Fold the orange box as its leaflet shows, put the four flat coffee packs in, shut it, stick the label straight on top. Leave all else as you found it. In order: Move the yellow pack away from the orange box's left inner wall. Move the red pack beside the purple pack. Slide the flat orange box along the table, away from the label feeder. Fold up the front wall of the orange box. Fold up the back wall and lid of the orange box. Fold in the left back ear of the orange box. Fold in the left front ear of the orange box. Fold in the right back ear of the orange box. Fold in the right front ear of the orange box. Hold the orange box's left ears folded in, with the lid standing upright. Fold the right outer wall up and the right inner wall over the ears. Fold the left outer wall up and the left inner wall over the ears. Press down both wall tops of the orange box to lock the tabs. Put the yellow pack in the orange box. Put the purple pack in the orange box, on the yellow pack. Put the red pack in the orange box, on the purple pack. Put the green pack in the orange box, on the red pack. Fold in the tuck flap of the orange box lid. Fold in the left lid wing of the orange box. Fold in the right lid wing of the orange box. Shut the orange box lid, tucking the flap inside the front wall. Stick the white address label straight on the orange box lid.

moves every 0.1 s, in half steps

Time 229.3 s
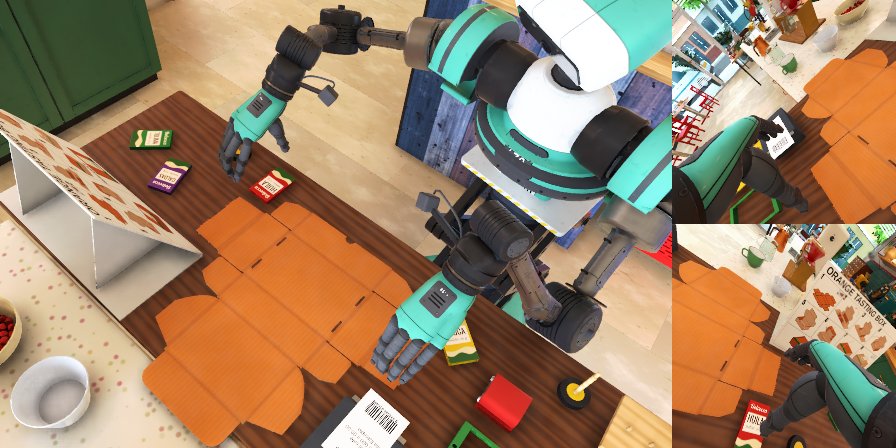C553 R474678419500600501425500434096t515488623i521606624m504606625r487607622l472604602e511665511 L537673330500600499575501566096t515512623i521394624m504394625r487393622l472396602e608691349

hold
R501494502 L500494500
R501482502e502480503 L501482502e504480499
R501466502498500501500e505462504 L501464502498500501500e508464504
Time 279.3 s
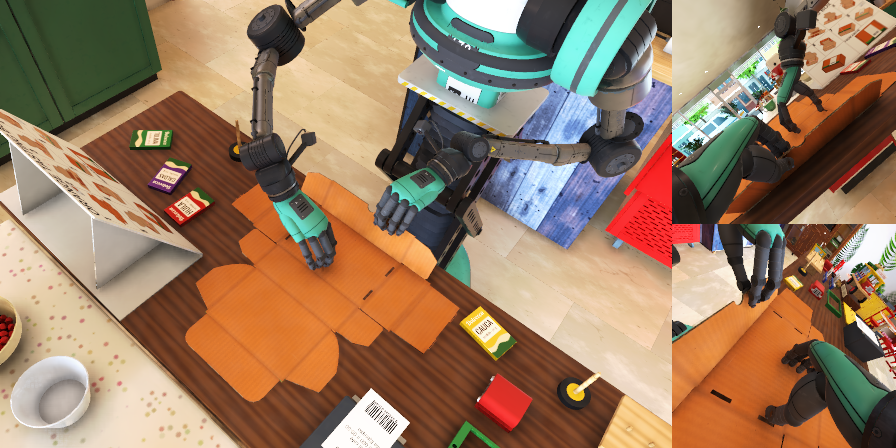C553 R499709394498600504577504436073t515506624i521590625m503598627r487588621l472590609e477656489 L536700404462588472571547553000t516459624i523446626m505448624r487452622l472450609e655682443

R451480442513502487500i500498500m501494499e516474419
R446494436512502483500m501490498
R448500439511502481500m501490498 Li496522489m499507496
R466512458507502487500i500499500
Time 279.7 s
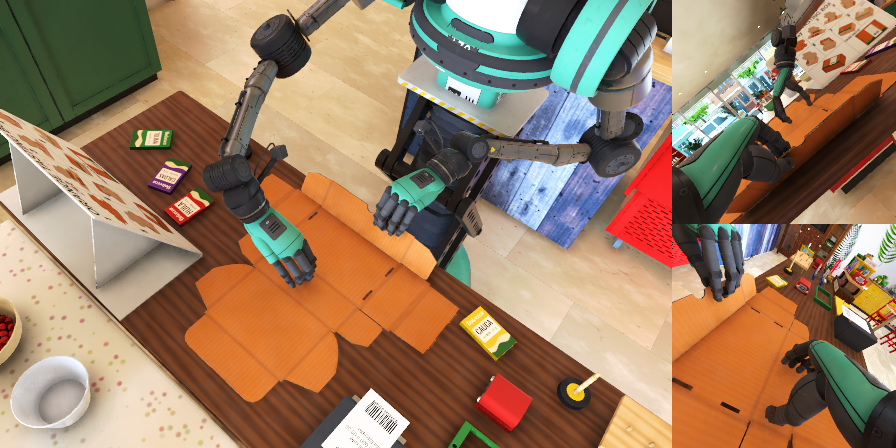C553 R489707382509599512576501435068t515506624i521589625m504590626r487588621l472590609e482651470 L535700403462588472571547553000t516459624i523446626m505448624r487452622l472450609e655682443

R485524481
R496536498
R498536504 L499500498
R500526503 L491476489510500490500
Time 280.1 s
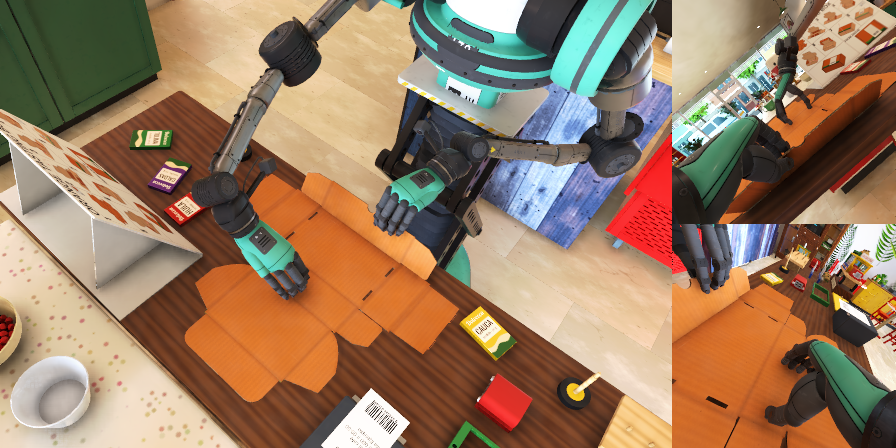C553 R487710380512598513576500435068t515505624i521588625m505588625r487588621l472590609e486650464 L535700403462588472571547553000t516459624i522446626m503448624r487452622l472450609e654682442

R498526504 L481444475524498479500
L470424465534500472500
L465422461537502469500e356532421
Rm499501502 L460424458537502469500e349510394
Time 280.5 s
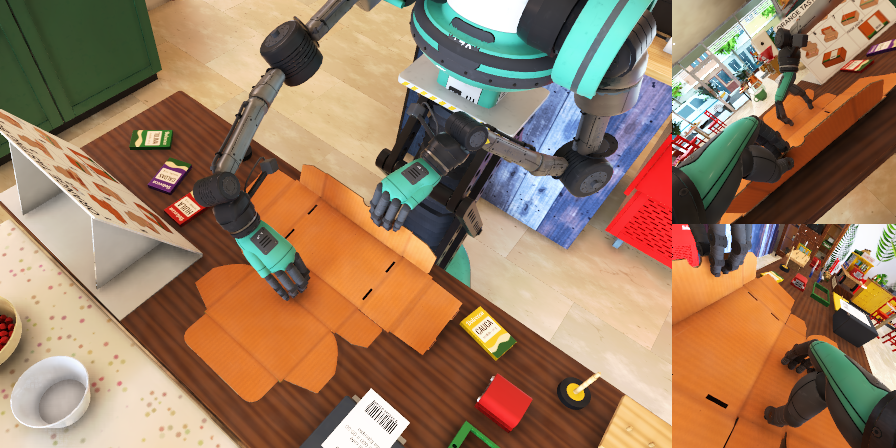C553 R488710380510599513576501435068t516504624i521588625m505587624r488588621l472590609e486650464 L532689399478597490577523560000t516459624i522446626m503448624r487452622l472450609e635688431

L456428453535502470500e351484377
Rm498502502 L453434448534500469500e362458376
Rt498502501 L449442443534500469500e378440384
Rt498503501 L445450439535500470500t502468483i497523489m501506497r502506497e394424395
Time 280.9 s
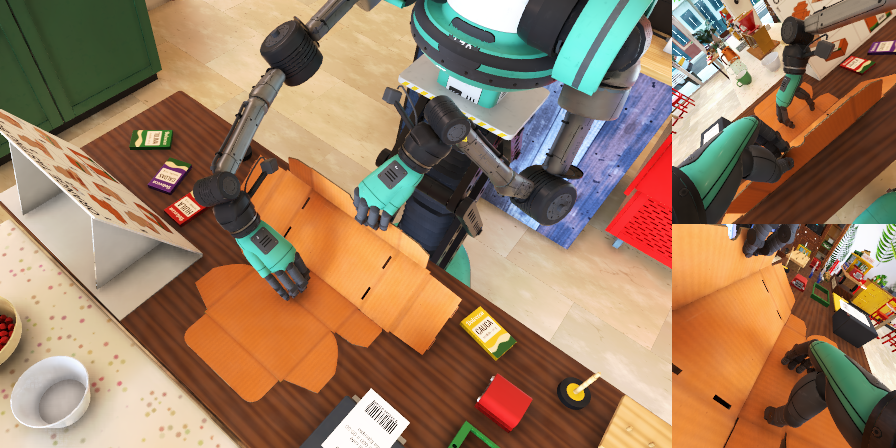C553 R488710380511599513576500435068t516504624i521588625m505587625r488588621l472590609e486650464 L525678392496599511579496562000t516459624i522446626m503448624r487452622l472450609e608681407

Rm498503502 L447460440534500472500e415418409
L479482476511500491500e491454436
Rm497504502 L521514524481500517500e577510479
Rt497503500 L553544560462500532500
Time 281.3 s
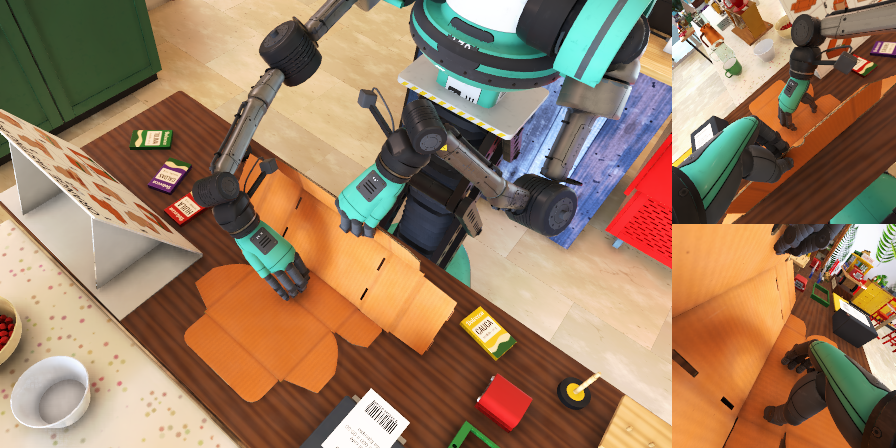C553 R488710379511599513576500435068t517505625i521588625m505587625r488588621l472590609e486650464 L519672385508596525577478560000t516459624i521446626m504448624r488451622l472450609e605673394

L559558568458500534500
Rt497503500 L553568560460500536500e654540566
R495526504 L547576552461500535500e657520574
R495512504m499504501 L536574540465500530500e636500562
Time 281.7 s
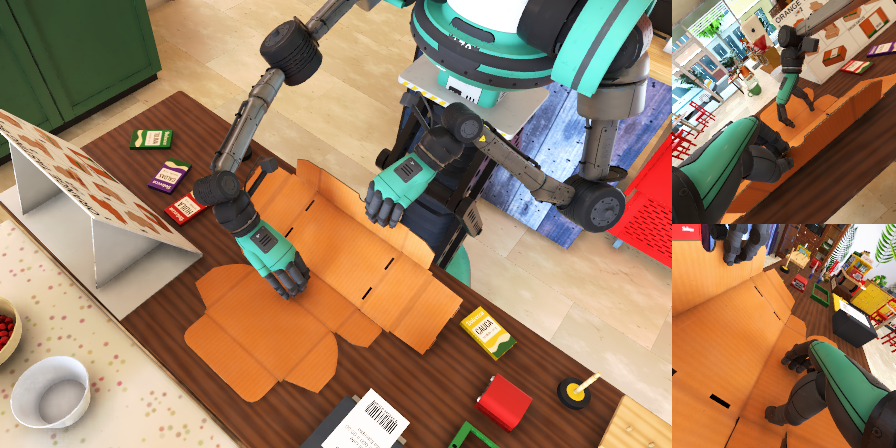C553 R488710380511599512576500435068t515505625i521588625m503588625r488588621l472590609e486650465 L530684397483599497578515561000t516459624i521446626m504448624r488451622l472450609e635681406

R495492504 L525568529471500525500e605488548
R497472502m499503501 L519564521474500522500e580486542
R500456500t501498500i500501500m500502501r500501500l500501500 L519562521476500521500e567486542
R510464520496500505500t502497500m501499500 L515544519483500513500e543488530
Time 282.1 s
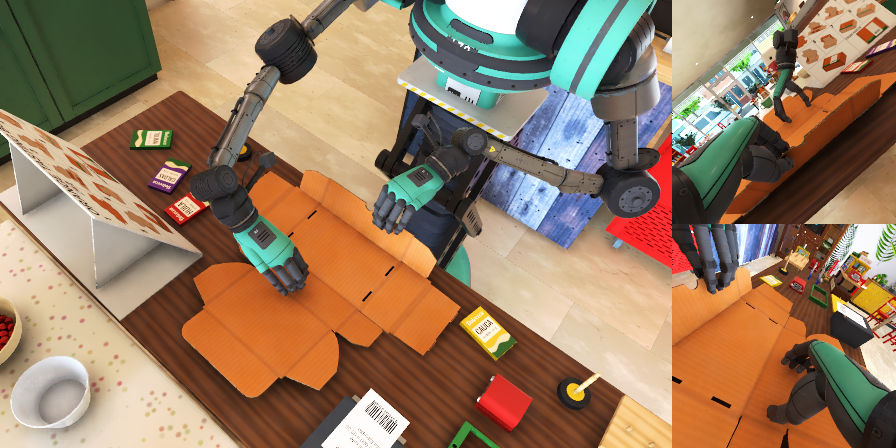C553 R487706380511598514576500435068t513507625i521588625m502592627r488589621l472591609e484649467 L535698402465590475572543554000t516459624i521446626m504448624r488452622l472450609e653679415

R526482543492500509500t502496500m502499499r500502500l500501499 L507522510492500506500e517494515
R536500560489500511500i500501500m501498499 L501506502
R539504561487500510500i500502500m501500499r500502500l500503499 L499504498
R539502561489500509500 L499504498t501468483i498524488r501506497
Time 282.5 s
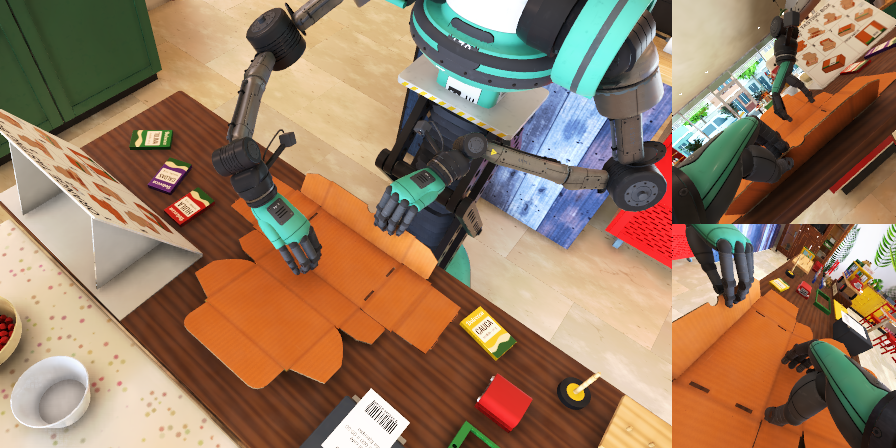C553 R493704390504600506576501435071t515504625i521590626m504590626r487590621l473589609e478654483 L535701404462588472571547553000t516459624i521446626m504448624r488452622l472450609e656678417

R539502558489500509500e478506580
R529502541492500506500
hold
R501498502
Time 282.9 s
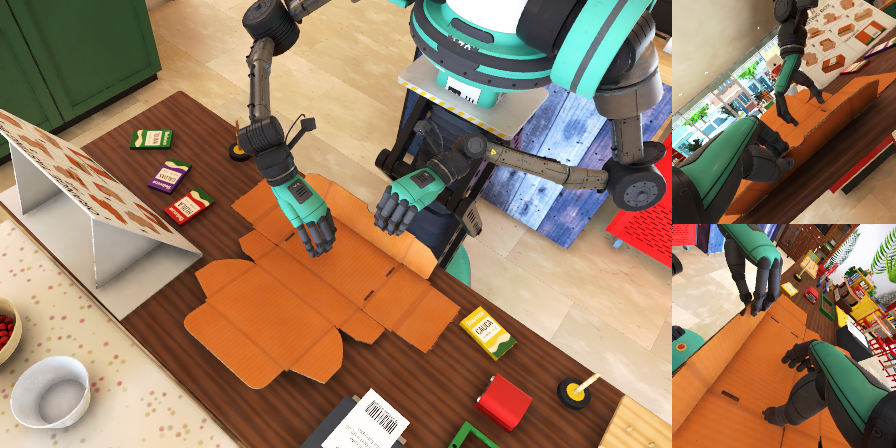C553 R499704398500600500576500435072t515504625i521591626m504591625r487591621l472593608e474655495 L535701404462588472571547552000t515459624i521446626m504448624r487452622l472450609e656678417

hold
hold
hold
R506512508495498506500 Lt500473487i499520491m501505498
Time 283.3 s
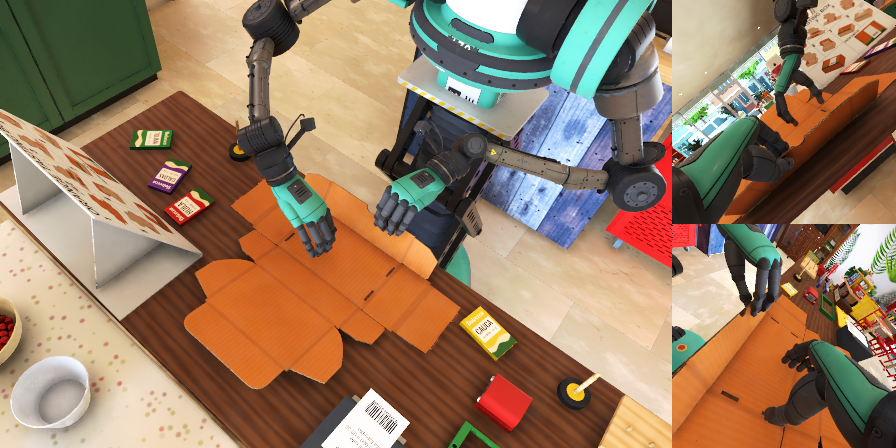C553 R499704398500600500576500435072t515504625i521591626m504591625r487591621l472593608e474655495 L535701404462588472571547553000t515459624i521446626m504448624r487452622l472450609e656678417

R515524516489498511500 Lt500488496i500509497m500502499r501502499
R521532524485498514500 Lt500501500i501500500m500499500r500499500
R520528523486498511500 Lt500501500i501499500l500499500
R511520514490500507500 Lt500501500i499498500m500498500r500498500l500497500
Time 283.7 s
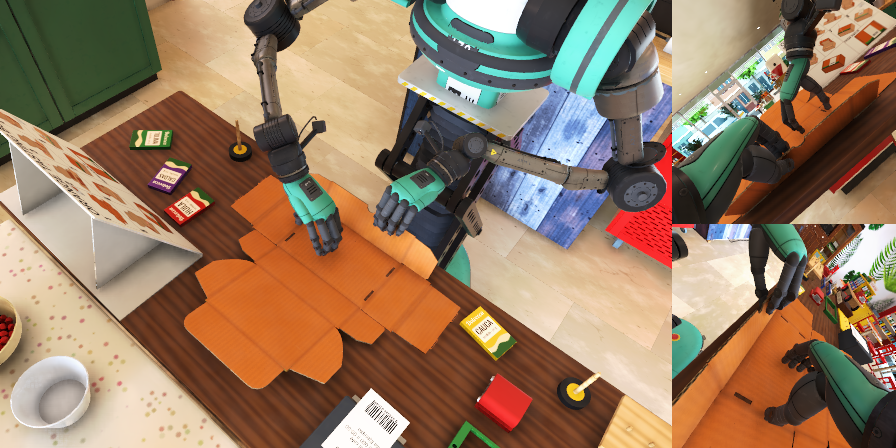C553 R502709401492599491577500436072t515504625i521591626m504591625r487591621l472593608e475656502 L535701404462588472571547553000t516461625i521444627m504447624r487451622l472450609e656678417

R504508505 Lt500501500i499498500m500497500r500497500l500496500
Lt500504499i499495499m500495500r500495500l500495500
Lt499511499i500491499m500490500r500486500l500487500
L500500500t499513500i501489499m500488501r500482501l500483500
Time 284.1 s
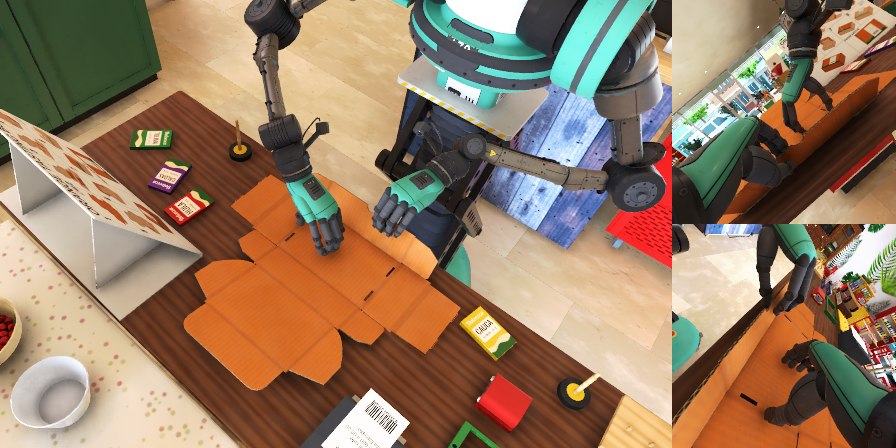C553 R503710402491599489577500436072t515504625i521591626m504591625r487591621l472593608e475657503 L535701403462588472571547553006t516463624i520441626m504443624r487447622l472445609e655678417

L502496499500500497500t500502501i501499500m500498501r500494500l500494500
L506480491510502480500t500503501i500498500m500497501r500495500l500495500
L509460483521502461500t500502500i500499500m500497500r500498499l500497500
L514450482527506449500t500509500i500491500m500490500r500490500l500490500
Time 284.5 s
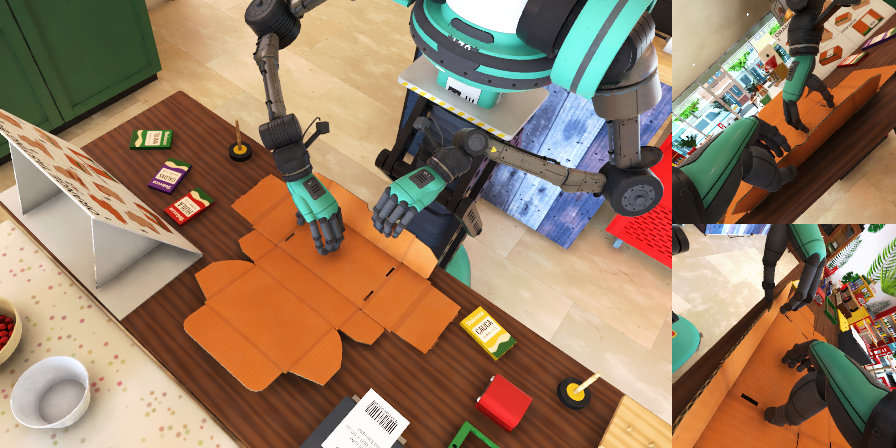C553 R503710402491599489577500436072t515504625i521591626m504591625r487591621l472593608e475657503 L536699402470592476575539554021t515471625i521435625m504436626r487435622l472433610e651679413

L517450479526508452500t500501500i500499500m500499500r500499500l500499500
L525456448519516473500t500504500i500496500m500496500r500496500l500497500
L534462409514522492500t500501500i500499500m500499500r500499500
L533464382514524492500t500508500i500492500m500492500r500492500l500492500
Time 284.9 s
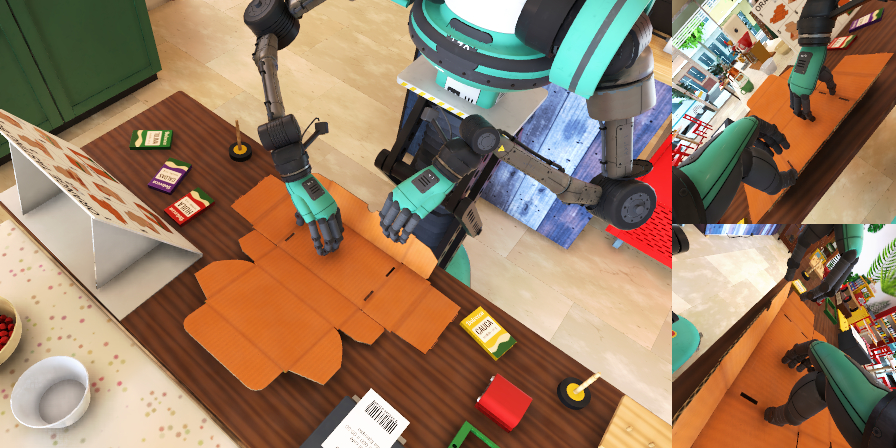C553 R502710402491599489577500436072t515504625i521591626m504591625r487591621l472593608e475657503 L542690393493600493586509549032t515477625i521429626m504429625r487428622l472427610e646676402

R504500499500500503500 L521464376515520483500t500501500i500499500m500499500r500499500l500499499
R509502506489500511500 L488464383511520484500t500506500i500495500m500495500r500495500l500495499
R514504512477500520500 L456468393506518491500t500501500i500499500m500499500r500499500l500499500
R521504517469500526500 L435468401502518499500t500507500i500493500m500493500r500493500l500492500
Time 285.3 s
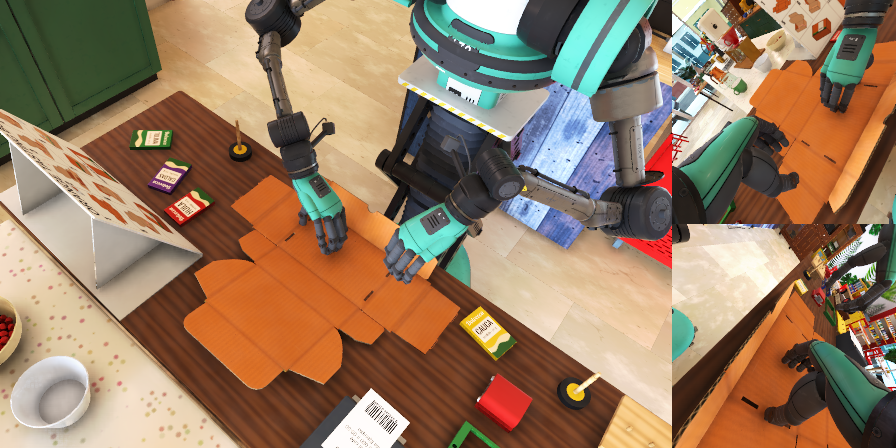C553 R504711403484597482577501436072t515504625i521591625m504591625r487591621l472593608e475657507 L542683369502600501593498537043t515482625i521424626m504424626r487424622l472422609e640668388

R522502516468500527500 L429470403500518503500t500501500i500499500m500499500r500499500l500499500
R525504516469500526500 L429474403498518504500t500506500i500495500m500494500r500495500l501495500
R524504515471500527500 L429480401498516504500t500501500i500499500m500499500r500499500l500499500
R523506513471500527500 L429502403498512504500t500507500i500494500m500494500r500494500l500494500
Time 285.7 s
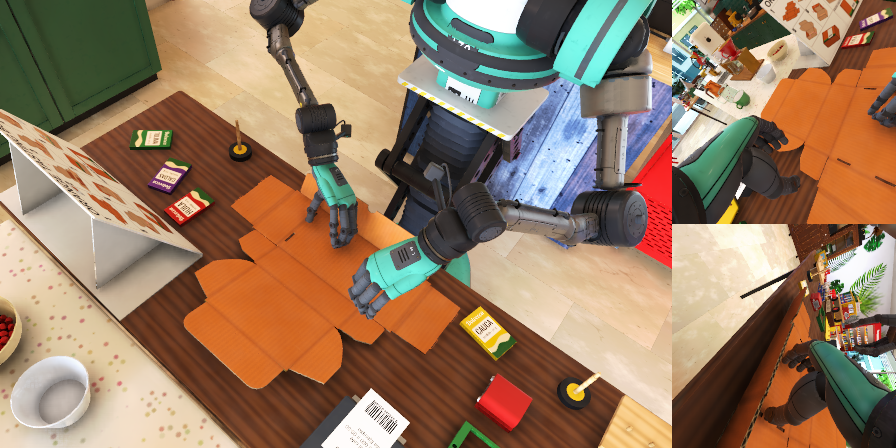C553 R508710405470588464576500436072t515504625i520591625m504591625r487591621l472593608e477659516 L529677352501600501597499526050t515486625i521420626m504420626r487420622l472417609e622662380

R520508513472498526500i501500500 L428526406497510502500i500495500m500495500r500495500l501497500
R514518509483498521500 L432550411498506501500l501498500
R506526505498500514500i502500500 L436562416498504501500l500498500
R501526502i503501500 L444564424497502500500
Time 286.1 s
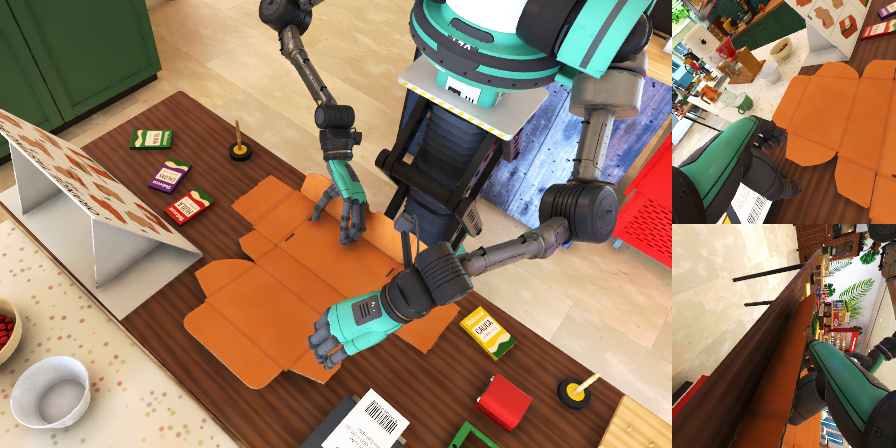C553 R511711406458575449577501436071t515503625i518589625m504591625r487591621l472593608e481662521 L515682333500600501598499519061t515491625i521415626m504415626r487415622l473414609e605655377

Ri505502500 L449558430496502501500
Rt500499499i507503500 L458548442
Ri507503501 L476532465497500500500
Ri508504501 L492514486497500500500
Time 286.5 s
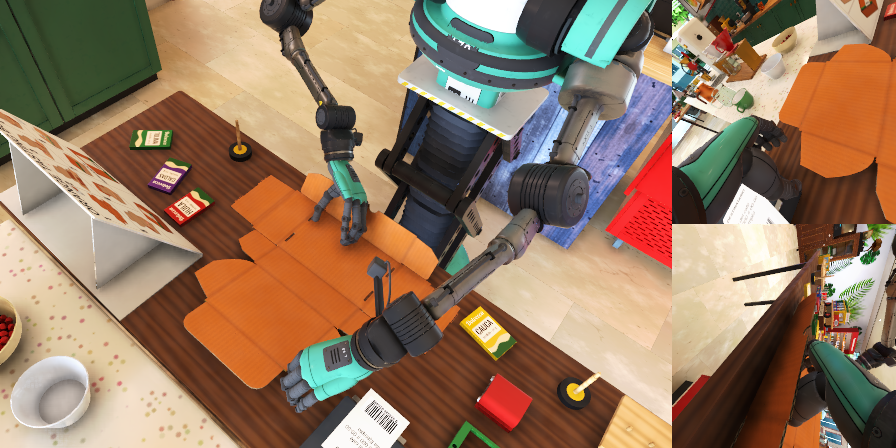C553 R511711406457575449577501436071t515503624i517588624m504591625r487591621l472593608e481663521 L505692320500600501598500518062t515491625i521415626m504415626r487414622l472412609e590646378

Ri508504501 L500506497
Ri509504501
Rt500500501i509504501
Ri510505501
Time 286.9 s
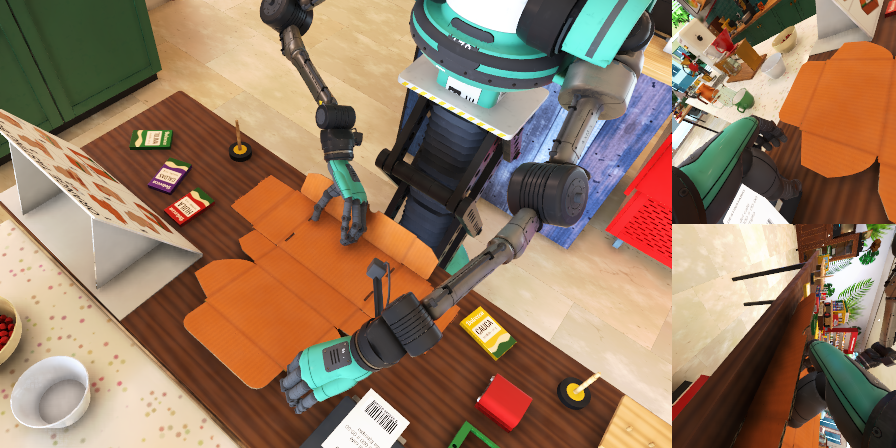C553 R511711406457575449577500436072t515502624i518588626m504591625r487591621l472593608e481662522 L506693320500600500598500518062t515491625i521415626m504415626r487414622l472412609e590646378

Ri509506500
Ri509506500
R498526501509500506500i510506500 L501504494
Ri510506500
Ri511507500
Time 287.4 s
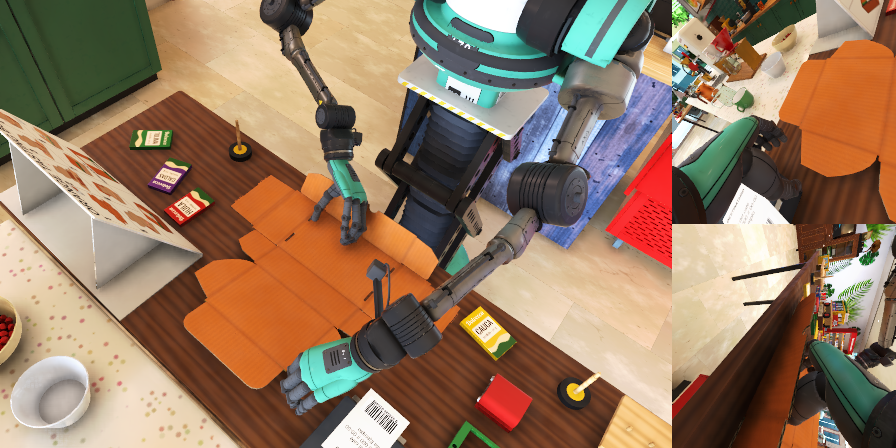C553 R511711406457574448577501436072t515503625i518589626m504591625r487591621l472593608e481662522 L506693319500600500598500518062t515491625i521415626m504415626r487414622l472412609e590646378

Ri511507499 L498502497
Ri512508499
R498526501
Ri513508500 L499522498
